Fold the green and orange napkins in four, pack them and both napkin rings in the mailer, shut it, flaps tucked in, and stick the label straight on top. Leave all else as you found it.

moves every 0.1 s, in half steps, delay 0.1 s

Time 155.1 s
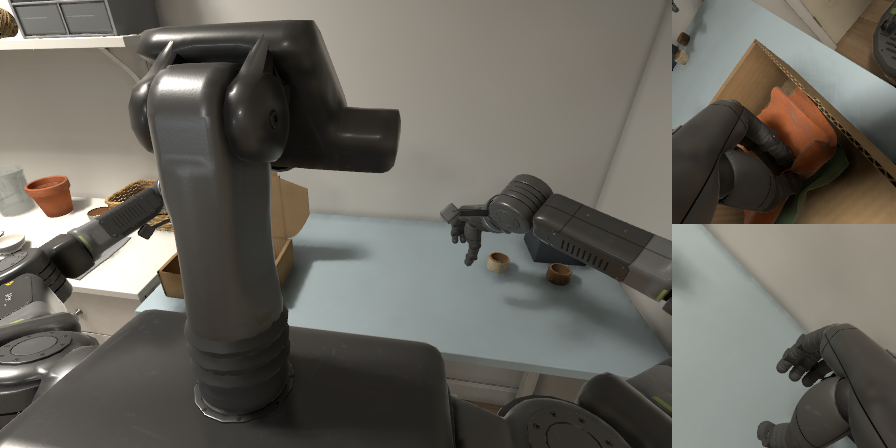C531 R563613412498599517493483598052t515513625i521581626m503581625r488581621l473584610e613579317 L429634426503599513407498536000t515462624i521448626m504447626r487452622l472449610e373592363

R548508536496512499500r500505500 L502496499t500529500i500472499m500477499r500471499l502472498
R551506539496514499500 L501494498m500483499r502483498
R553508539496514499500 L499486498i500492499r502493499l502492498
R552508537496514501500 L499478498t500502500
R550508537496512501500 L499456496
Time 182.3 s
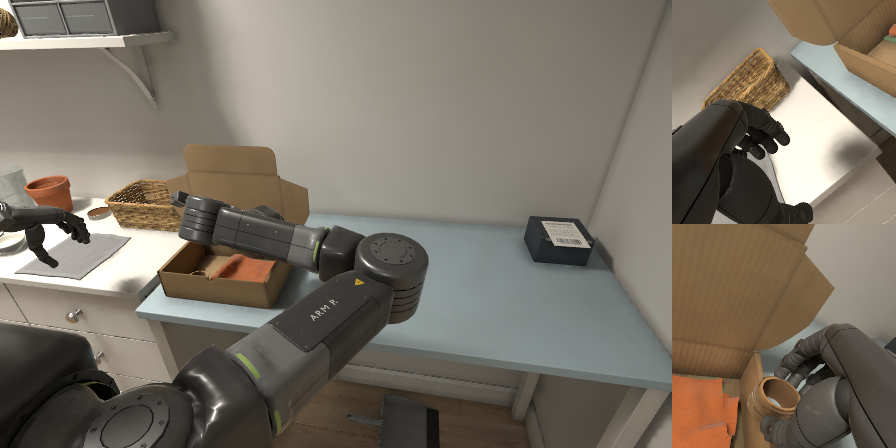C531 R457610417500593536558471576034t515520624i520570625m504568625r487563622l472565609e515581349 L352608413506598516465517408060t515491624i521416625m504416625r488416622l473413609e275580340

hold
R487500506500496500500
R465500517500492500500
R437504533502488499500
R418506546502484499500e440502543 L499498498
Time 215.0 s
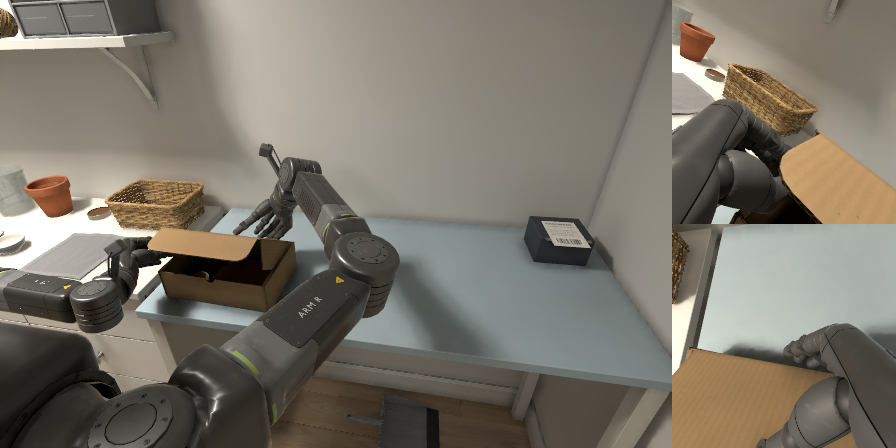C531 R443616439423560479519554582096t516489623i521603625m504604626r488605622l473603603e506585356 L399614423550533580577525441001t517463625i522446627m504449623r487449620l472450609e319604380

L500498500t500501500m500498500r500498500l500498500
Lt499502499i499498499m500497500r500497500l500497500
Rl498501500 Lt499502499i500498499m500497500r500496500l500497500
Lt499505500i500492500m500494501r500493500l499494500
Rt498502501 Lt499510500i500485499m500488501r500490501l500483500
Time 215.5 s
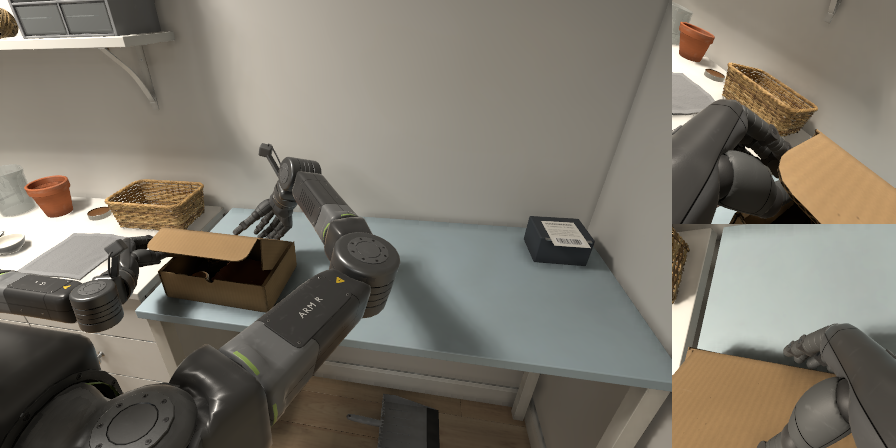C531 R443616439423560479519554582096t516489623i521603625m504604626r488605622l472603603e506585356 L399614424551533580577525441008t516467624i522443626m504445623r487445620l472446609e318606379

Lt499514500i499484499m500484501r500485501l500480500
Lt499516500i499483500m500481501r500483501l500481501
Rt497503500 Lt500517500i500484500m500482501r500481501l500484500
Rl500499501 L499498498t500518500i500483500m500481501r500479500l500482499
Lt500518500i500483500m500481500r500479500l501482497
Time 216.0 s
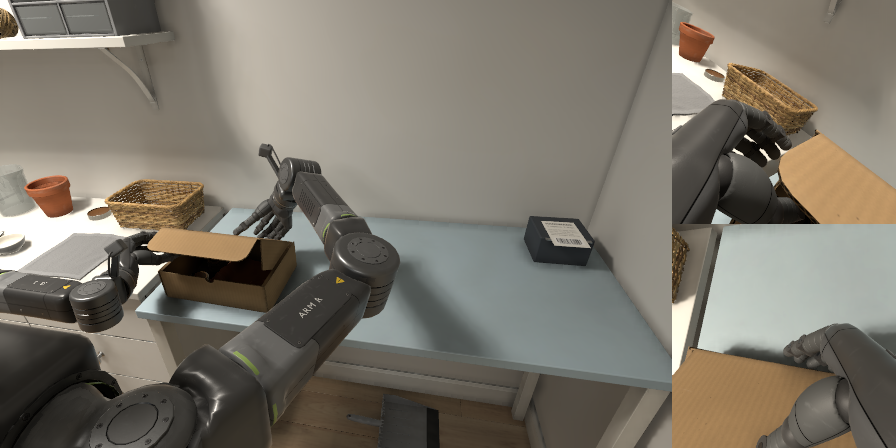C531 R443616439423560479519554582096t515490623i521603625m504604626r488605622l471604603e506585356 L399614424551533580577525441057t515490625i521417625m504418625r487419622l472417610e318606379

Rl501499501 Lt500514500i500486500m500485500r500484500l501485497
Lt500508500r500491500
Rt499501501 Ll500497499
hold
Le499508496
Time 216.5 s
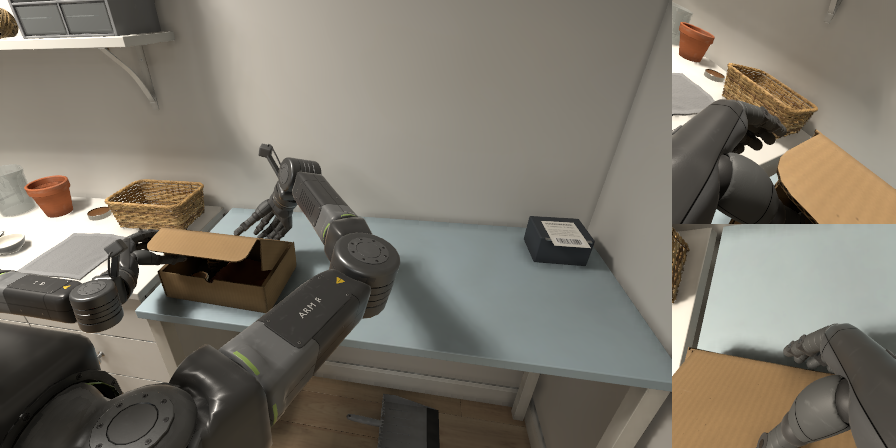C531 R443616439423560479519554582096t515490624i521603625m504604626r488605622l472603603e506585356 L399614424551533580577525441085t515504625i521403625m504404625r487403622l473403606e318606379

Rt499501500
Rt499501500 L499496498l500499500e500514494
Rt499501500 Le500518492
L495496491
L490494482e491516490
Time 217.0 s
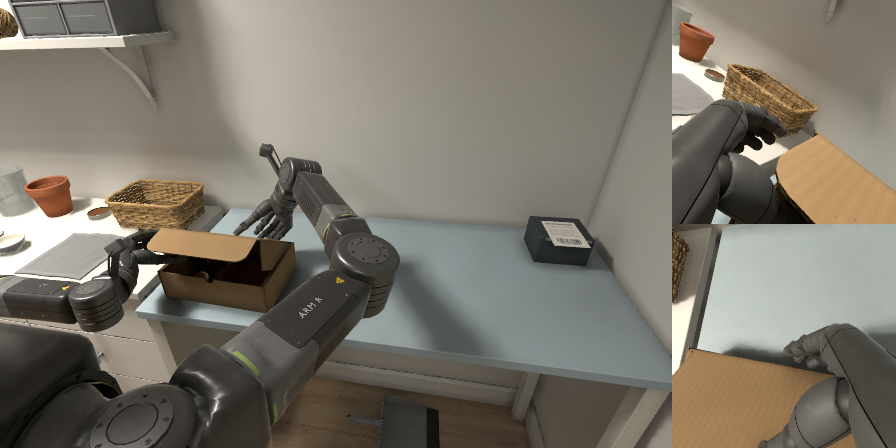C531 R443616439422559478519554582096t515489623i521603625m504604626r488605622l472603603e506585356 L399614423551533580577525441085t515504625i521403625m504404625r487403622l473404606e318609378

L481488472e483518484
L471482467497502505500e474504483
L457472473494506516500e451474481
L445464485490512530500e432446481
L448448501486518544500e427422480
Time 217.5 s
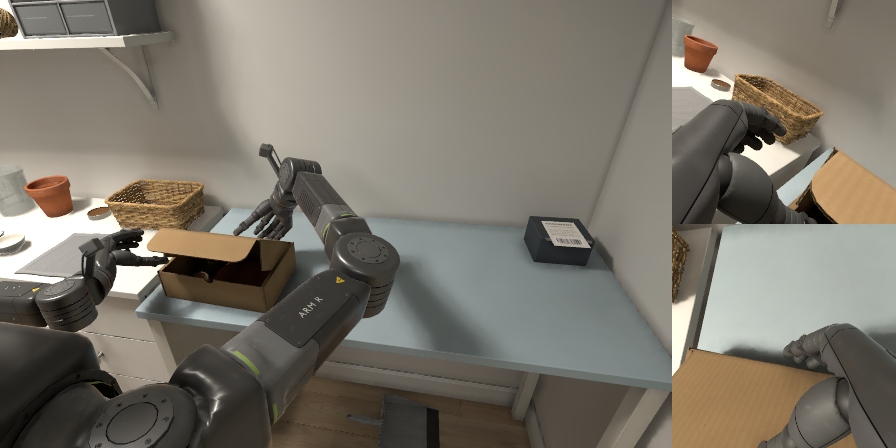C531 R443616439423559479519554582096t515489623i521603625m504604626r488605622l472603603e506585356 L392610417550540577573529438085t515504625i521403625m504404625r487403622l473404606e311609374

L459432510483522555500e437406483
L483410511482524558500e471400500
R501500498 L511400507482522558500e507406523
L542406502481522556500e547414544
L568426496483520549500e581424555
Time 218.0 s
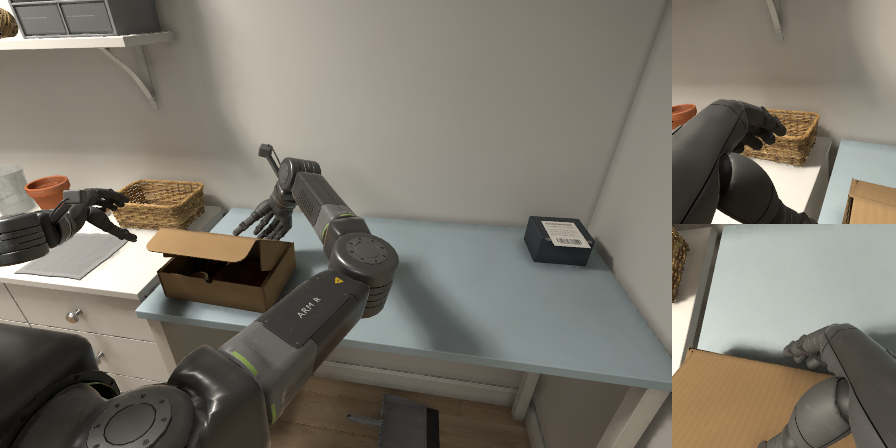C531 R443616439423560478519554582096t515489623i521603625m504604626r488605622l472603603e506585356 L386590419536572560539546421085t515504625i521403625m504404625r487403622l473404606e301586373

Rt500502501 L593452489485518542500e608434560
L611468481488514537500e630442557
Rt499503500 L616484478491512532500e627436541
L614494476493510525500e619424521
L600508478494508516500e597424504
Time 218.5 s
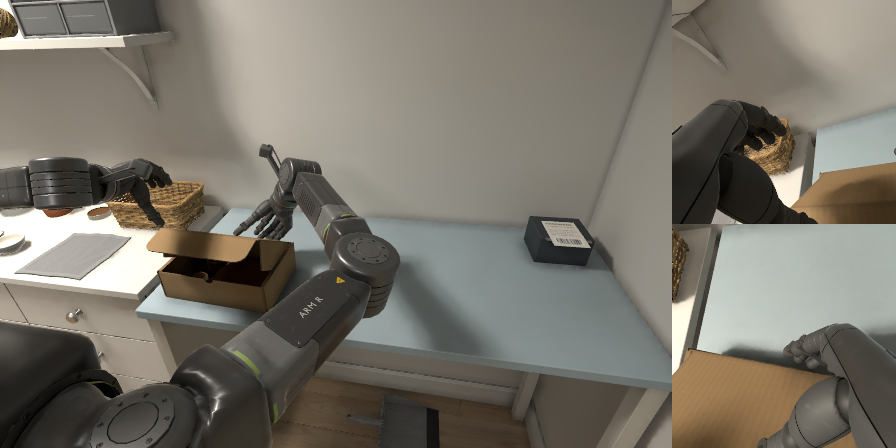C531 R443616439423559479519554582096t516491624i521603625m504604626r488605622l472603603e506585356 L412582415515588546511545411085t515504625i521403625m504404625r487403622l473404606e329567387

L582520480497504509500e580434495
L558522485e559460495
Rt498503501 L536516489
L517508495
hold
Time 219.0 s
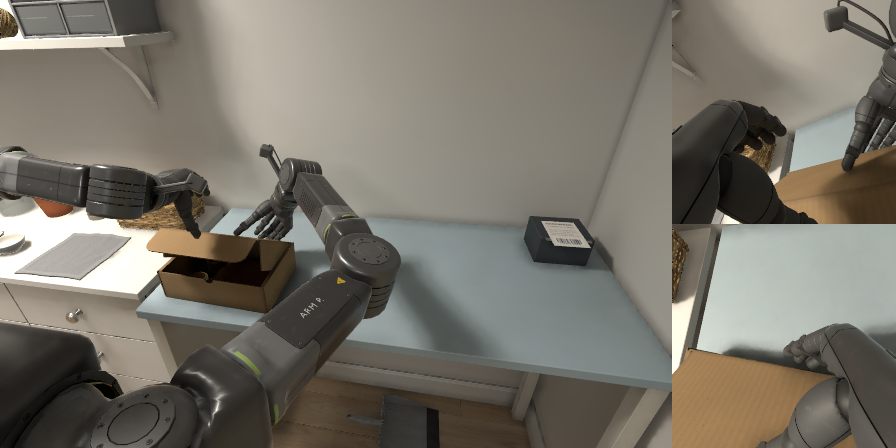C531 R443616439422559479519554582096t516491623i521603625m504604626r488605622l472603603e506585356 L429586411510589544506543410085t515504625i521403625m504404625r487403622l473404606e348554387

Rt498503500
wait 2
Rt498502500
L498496499
L496496499
Rt497501500
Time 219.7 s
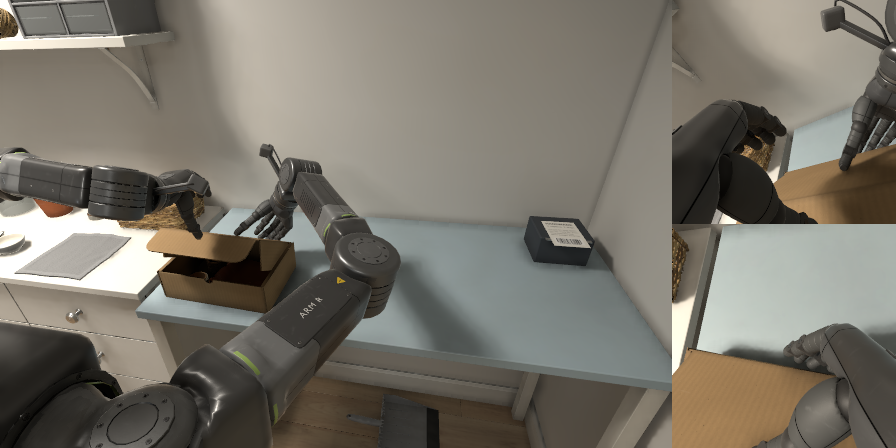C531 R443616439422559479519554582095t516493623i521603625m504604626r488605622l472603603e506585356 L429586411510589544506543410085t515504625i521403625m504404625r487403622l473404606e349554387

hold
hold
hold
hold
hold
hold
hold
hold
hold
hold
hold
hold
hold
hold
hold
hold
hold
hold
hold
hold
hold
hold
Rt497501500
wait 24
L499504496
R499498496500502500500 L499512496
R498498494 L496524495502502499500
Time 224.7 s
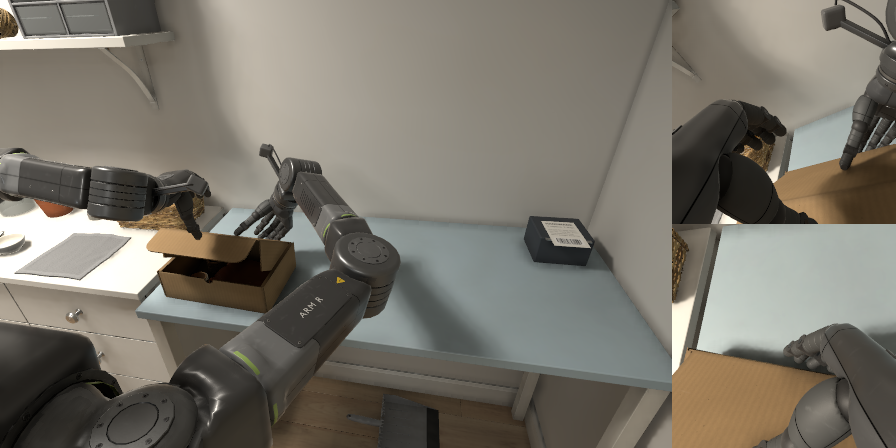C531 R443616439422559479519554582095t515493624i521603625m504604626r488605622l472603603e506585356 L429587411510589544506543410085t515504625i521403625m504404625r487403622l473404606e349554387

R498498494500502500500t497501500 L496532495
R496498495 L496538495500502500500
R496498495 L498540499500502500500
R496498495500500500500 L500540506e497518505
L500538515t500499500
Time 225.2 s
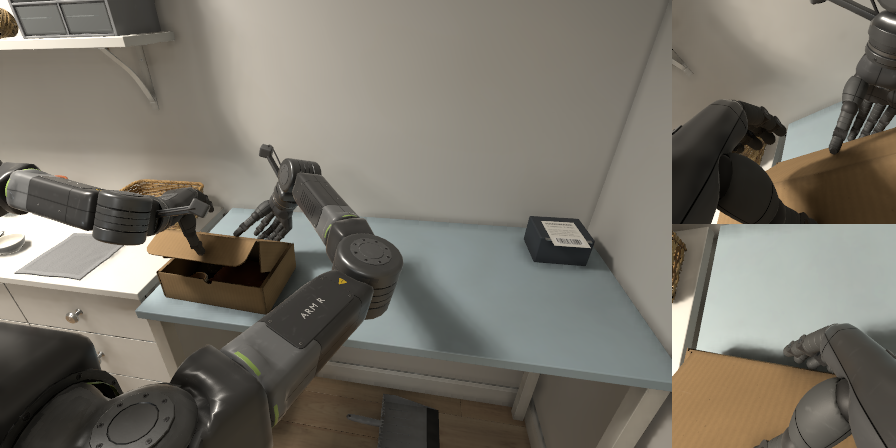C531 R443616438422559479520555581094t514494624i521603625m504604626r488605622l472603603e507585355 L429597411511589544505544410085t515504625i521403625m504404625r487403622l473404606e348559389

L502532522
Rt500500499 L506530527
R499498496502500499500t502497500 L507528529
R499500496506500498500t502496500 L506528525t500496500
R498502492513502496500 L503532516t501495500
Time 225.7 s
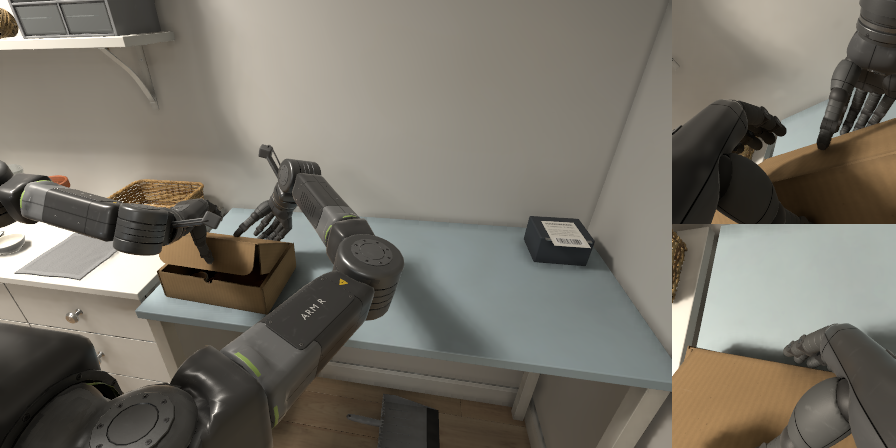C531 R443616438422560480520553582096t514491623i521603625m504604626r488606622l472604602e508585355 L430606418511589544505543410089t514507624i521403625m504404625r487403622l473404606e349565390

R494504487521502494500t501498500l500498501 L499536504t501493501
R495506485525500494500r500499500e530504476 L497538497t502493501e503518503
R494508485525500494500l499497502 L496536493t502494501e507516502
R494506487520500496500l499498501 L498526492e507514502
R495504489514500498500l498497502 L496520495t502494501
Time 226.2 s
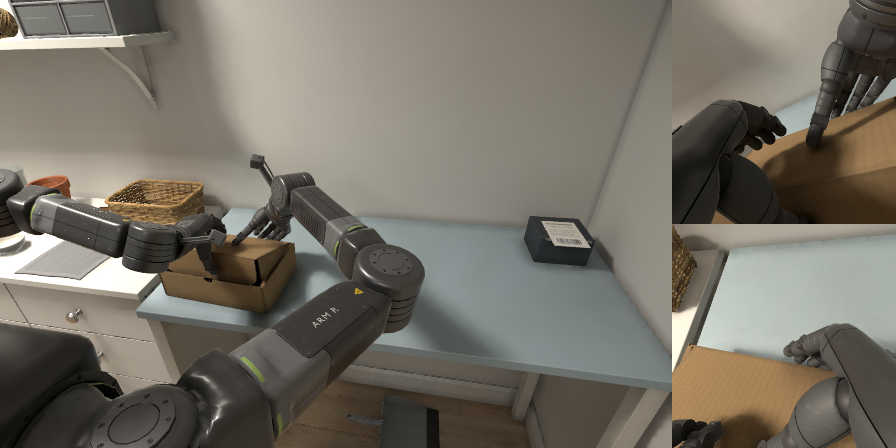C531 R443618436426567494522534592096t516489623i521603625m504604626r488605621l473605602e515586349 L430615417511589544504543410086t514504624i521403625m504404625r487403622l473404606e350570391

L497508497502500499500
R494502493502502499500l498497502 L498502499t503494502
Rt499500500
Lt503495502
Rl498497502
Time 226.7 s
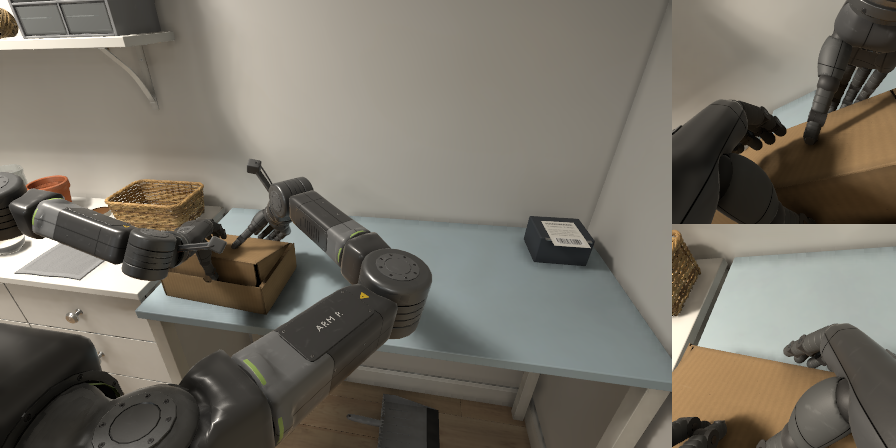C531 R443618436426568496523530593096t516489623i521603625m504604626r488605621l472604603e516587348 L430616416511589544504543410084t514502625i521403625m504404625r487403622l473404606e350570391

Lt504496501
R494502493502502499500t498501500l498496502 L497500497
R493504492506502498500 L495498491
R495508489510504497500 L490494482t504497500
R496512487515506495500l500496502 L484490475t503498500
R495514489521504494500 L478484475t503498500
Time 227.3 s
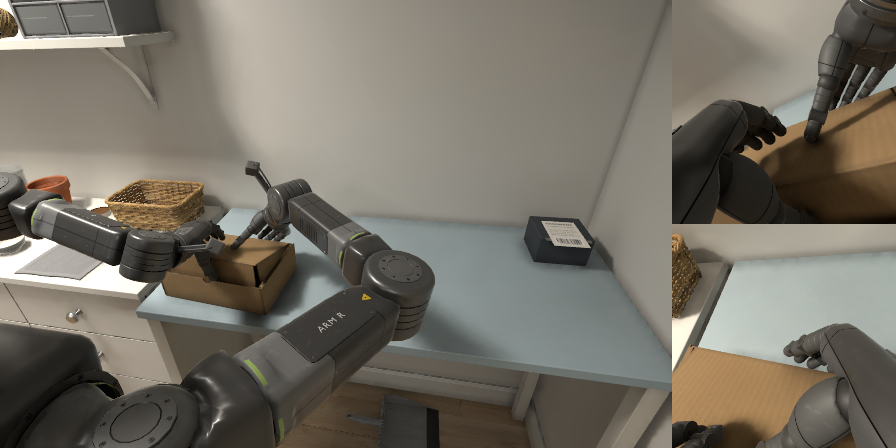C531 R442619435427568500524526594096t517488623i521603625m504604626r488605621l471601604e517587347 L429616415511589544504543410084t515502625i521403625m504404625r487403622l473404606e349570391

R495512491523502493500t496504501 L472484477t499502500
R495512491522502496500 L469486480t498503499
R496514493520502496500t495505501l500498501 L466488483t497503499e474488495
R496514495517500495500t495506501 L466488485e474488495
R496514495515500495500 L467488489e472492496
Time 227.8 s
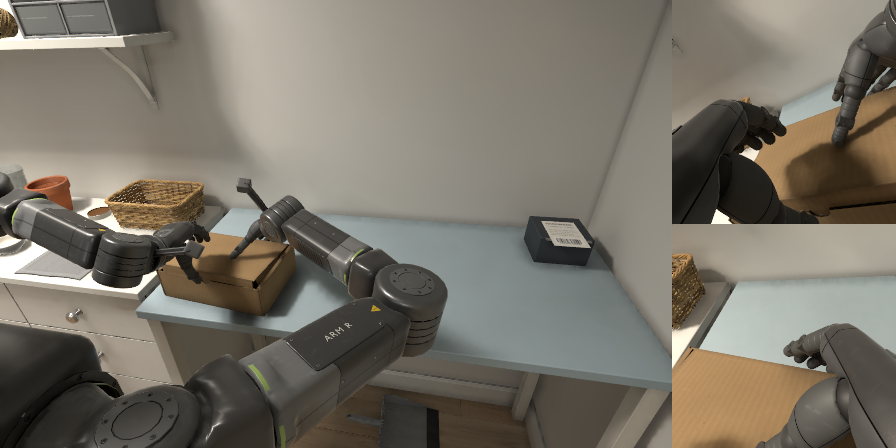C531 R442621434430570514526507596096t517487623i521603625m504604626r488605621l472601604e520590343 L422613409511589544504544410084t516502624i521403625m504404625r487403622l473404606e344569390

R496514495511500497500t495506501 L475492493e478496496
R497510497508502498500t495506501 L482492497
R497508497l499497501 L485490498
R498504499 L482484501
R498494501 L476476505
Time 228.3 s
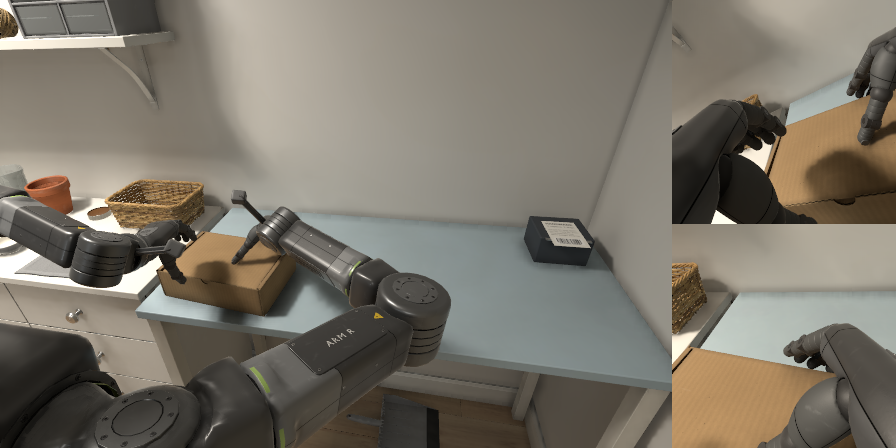C531 R442622434432571521527497596096t515489623i521603625m504604626r488605621l473601604e521592342 L416611408511589544505544410085t515503624i521403625m504404625r487403622l473404606e338567389

R499482504l499497501 L473472506
R500464506l499497502 L473470506
R502450508t501499500l500501500e500472506 L476474503
R502462506t503496500l500503499e500476506 L485484500
Rl500505498
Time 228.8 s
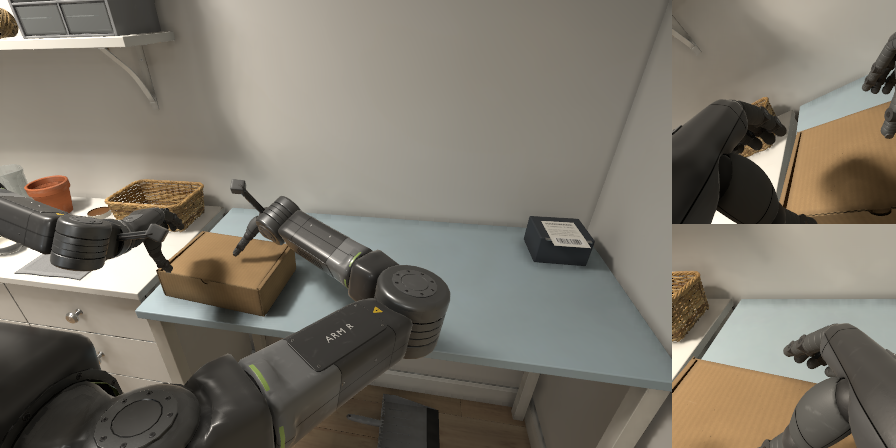C531 R442616435432571520527498596095t512494624i521603625m504604626r488605622l472597606e521589343 L410604409511589544505544410085t515503624i521403625m504404625r487403622l473404606e330564387

Rt502497500
Rl500503498
R501496498t501505501i500499500m500498500r500497500l501500500 Lt500496500i500503500m500503500r500502500l500503501
R513494494501500498500t501511501i500493500m500492500r500491500l500495502 Lt500493500i500505500m500505500r500504500l500505502
R532492488503500495500t500514501i501490500m500489500r500488500l500493504 Li500505500m500505500r500504500l500505502
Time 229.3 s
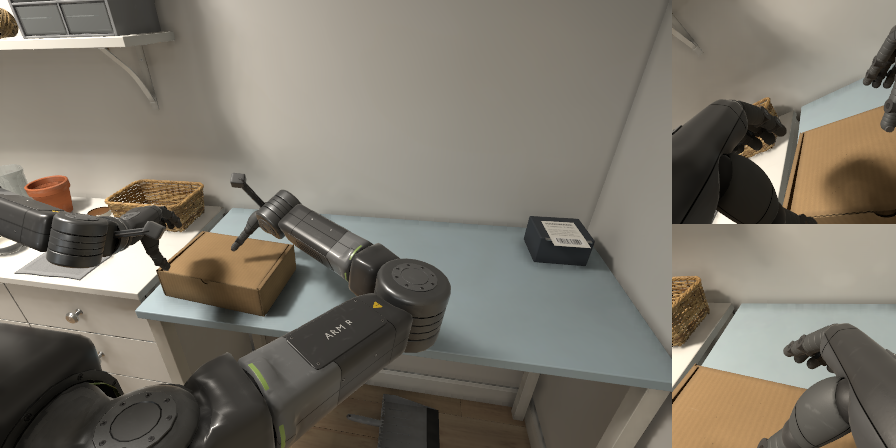C531 R443614436433571521527498596094t515492624i520601626m504603626r488603622l472602603e522587342 L410604410511589544505544410081t515501624i521405625m504405625r487404622l473407608e330564387

R559486482504502493500t500511500m500489500r500488500 Lt500494500i500505500m500505500r500505500l499506501
R582482475505502490500t500510500i500491500m500488500r500488500l500495502 Lt500494500i500505500m500505500r500505500l499504500
R596480471507502488500t500510500i500489500m500488500r500488500l500492503e544480439 Lt500494500i500505500m500505500r500505500l500503500
R602480470506502486500t500511500i500489500m500488500r500488500l500492502e541478435 Lt500495500i500505500m500505500r500505500l500499499
R602478472506504486500t500510500i500490500m500488500r500488500l500489501e537482437 Lt500495500i500505500m500505500r500505500l499497498
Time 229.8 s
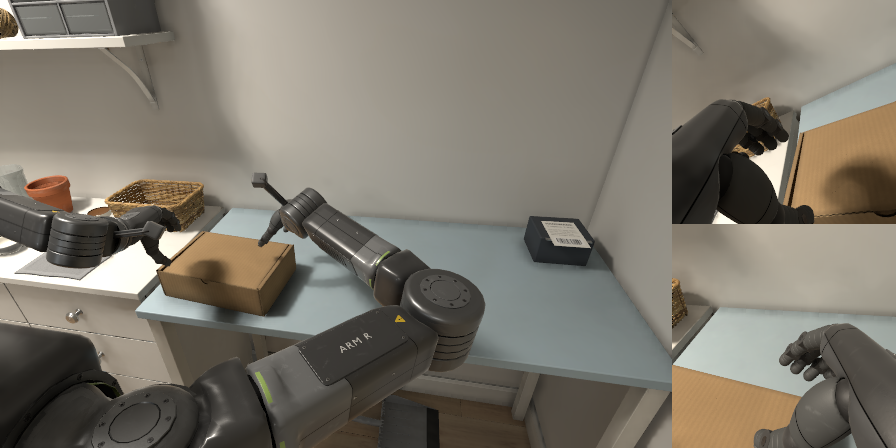C531 R460611431438575525528492596063t515509625i521587626m504586626r488585622l472593608e530585332 L410604409511589544504544410065t515492624i521412625m504412625r487411622l473417611e330564387

R604478471506504486500t500509500i500489500m499488500r500488500l500487500e533486436 Lt500495500i500505500m500505500r500505500l499497498
R602484472506502486500t500509500i500488500m499488500r500490500l500488500e529488437 Lt500496500i500505500m500505500r500505500l499492498
R602482470507502483500t500509500i500494500m500494500r500495500l500488500 Lt500496500i500505500m500505500r500505500
R603492467509504481500t500503500i500494500m500496500r500497500l500494500 Lt500496500i500505500m500505500r500505500
R601494468510504478500i500498500l500496500 Lt500496500i500505500m500505500r500505500
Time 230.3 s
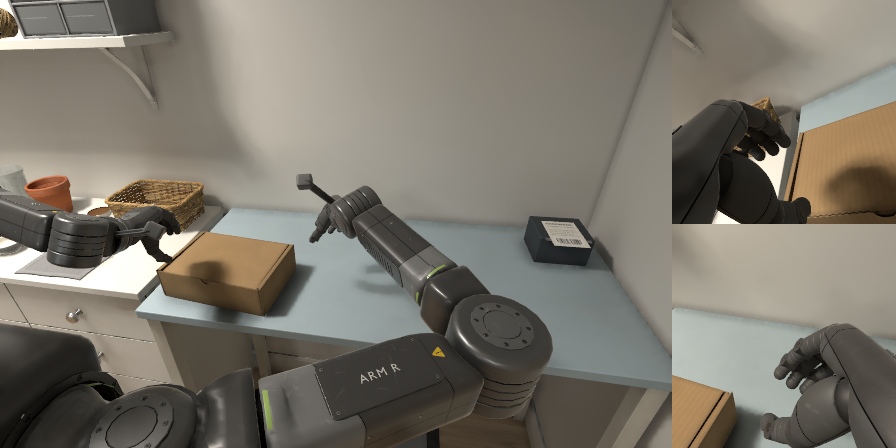C531 R488607424450581531529482594031t515523625i521570626m504569626r488569622l472574609e538581315 L410604409511589544504544410051t515486624i521420625m504420625r488418622l473412610e330564387

R599502466510506476500t500505498i500495499m500497499 Lt500496500i500505500m500505500r500505500
R600504466510506476500t500502500i500499500m500499500 Lt500497500i500505500m500505500r500505500
R599504466510504476500l500499500 Lt500497500i500505500m500505500r500505500
R602504465512506476500i500501500m500501500 Lt500497500i500505500m500505500r500505500
R602504465512506476500 Lt500497500i500505500m500505500r500505500
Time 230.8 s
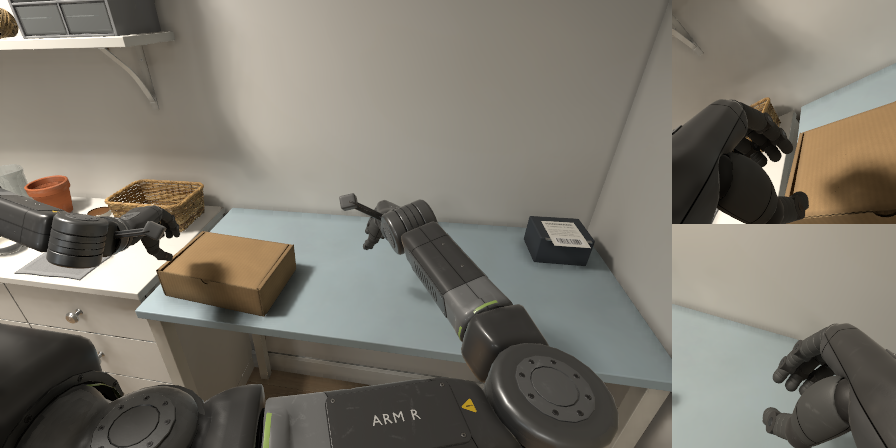C531 R519608415471586541527466590026t515526625i521567626m504567626r488568622l473570609e543581295 L410604409511589544504544410037t515480624i521428625m504428625r488427622l473410609e329564387

R599504466510506476500 Lt500497500i500505500m500505500r500505500
R599504466510504476500 Lt500497500i500505500m500505500r500505500
R600504466512504476500 Lt500497500i500505500m500505500r500505500
R602504465511506474500 Lt500497500i500505500m500505500r500505500
R599504466510506476500 Lt500497500i500505500m500505500r500505500
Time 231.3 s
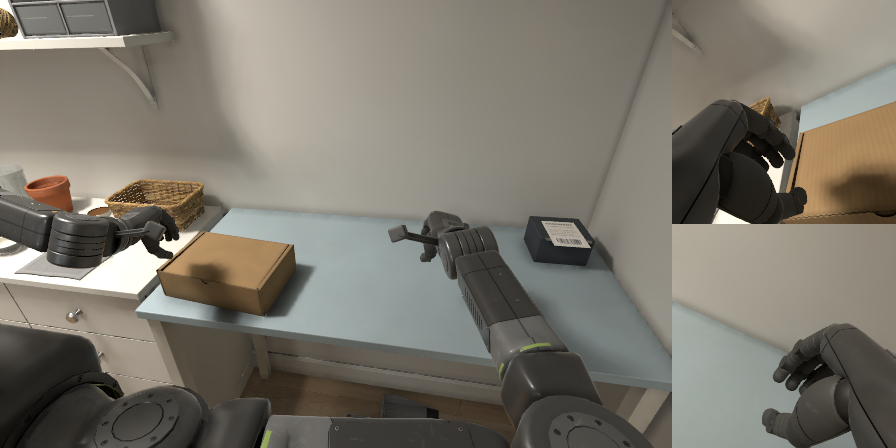C531 R547610407492586551522452585026t515526625i521567625m504567625r488568622l473570609e543580283 L410604409511589544504544410025t515476624i521436625m504436625r488434622l473410609e329564387

R595504469510506476500 Lt500497500i500505500m500505500r500506500
R588504472510504478500 Lt500497500i500506500m500505500r500506500
R566504476507504483500 Lt499496500i500506500m500505500r500506500
R543500483505504488500 Li500506500m500505500r500506500
R521498492 Lt500496500i500506500m500505500r500506500
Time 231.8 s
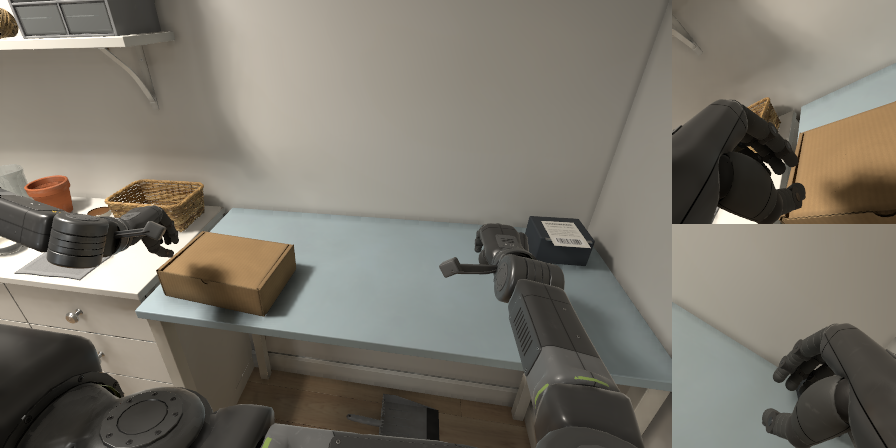C531 R570612400509581558516442580026t515526625i521567625m504567625r488568622l473570609e542580278 L410604409511589544504544410013t515471624i521444626m504444626r488443622l472410609e329564387

Lt500496500i500505500m500505500r500506500
Lt500496500
Lt500496500
Lt500496500
Lt500496500
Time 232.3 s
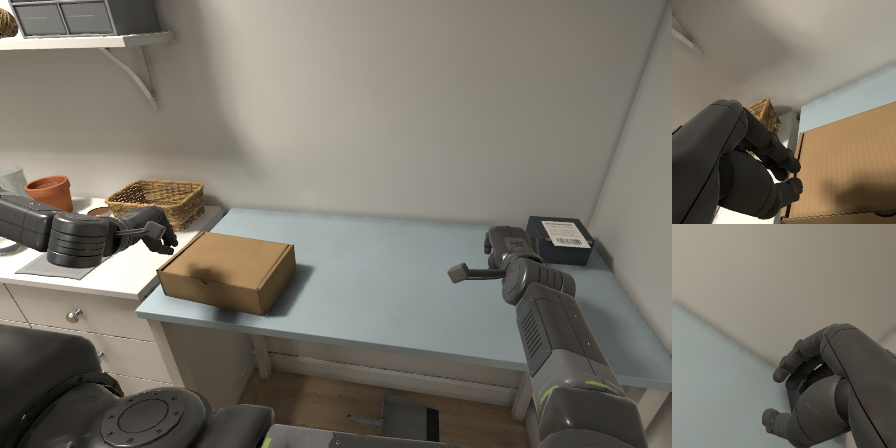C531 R572612400511581558516441579026t515526625i521567625m504567625r488568622l473570609e542580278 L410604409511589544505544410001t515466624i521450626m504449626r488449622l472410609e329564387

R496496499 Lt500496500
R492496500 Lt500496500
Lt500496500
Lt500495500
Lt500498500
